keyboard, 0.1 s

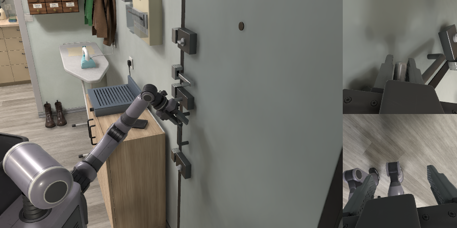R -196 916 438, 0 100 0, -25 0 -97, 94. L 55 676 1209, 69 72 8, -70 64 32, 26. Camera 1752, 0 46 89, 100 -1 0

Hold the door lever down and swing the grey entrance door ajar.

L> a3 s1 q1 x26
